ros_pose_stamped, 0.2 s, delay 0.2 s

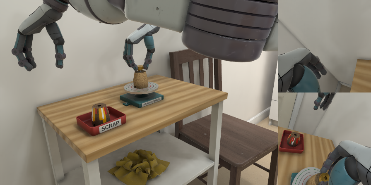R 770 179 145, 0 1 -100, 81 59 1, 19, tips 22 38 153, 30 78 154, 6 77 153. L 919 495 214, 0 0 -100, -91 -42 0, 66, tips 22 -15 153, 30 -101 154, 6 -101 155. Camera 335 946 347, 47 -81 -34, -87 -49 -5
right_pose: {position: {x: 0.7703, y: 0.1795, z: 0.1454}, orientation: {x: -0.452, y: -0.892, z: -0.005, w: 0.002}}
right_gripper: {position: 0.0187}
right_thumb: {thumb_x: 0.0218, thumb_y: 0.0383, thumb_z: 0.1528}
right_index: {index_x: 0.0300, index_y: 0.0775, index_z: 0.1539}
right_middle: {middle_x: 0.0062, middle_y: 0.0773, middle_z: 0.1533}
left_pose: {position: {x: 0.9186, y: 0.4948, z: 0.2142}, orientation: {x: 0.842, y: -0.539, z: -0.002, w: 0.000}}
left_gripper: {position: 0.0657}
left_thumb: {thumb_x: 0.0219, thumb_y: -0.0150, thumb_z: 0.1530}
left_index: {index_x: 0.0297, index_y: -0.1013, index_z: 0.1544}
left_middle: {middle_x: 0.0060, middle_y: -0.1008, middle_z: 0.1547}

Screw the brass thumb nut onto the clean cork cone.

right_pose: {position: {x: 0.7699, y: 0.1796, z: 0.1456}, orientation: {x: -0.636, y: -0.772, z: -0.005, w: 0.000}}
right_gripper: {position: 0.0038}
right_thumb: {thumb_x: 0.0246, thumb_y: 0.0573, thumb_z: 0.1475}
right_index: {index_x: 0.0290, index_y: 0.0643, index_z: 0.1499}
right_middle: {middle_x: 0.0065, middle_y: 0.0732, middle_z: 0.1525}
left_pose: {position: {x: 0.9189, y: 0.4951, z: 0.2135}, orientation: {x: 0.842, y: -0.539, z: -0.002, w: 0.001}}
left_gripper: {position: 0.0652}
left_index: {index_x: 0.0297, index_y: -0.1015, index_z: 0.1544}
left_middle: {middle_x: 0.0061, middle_y: -0.1009, middle_z: 0.1547}
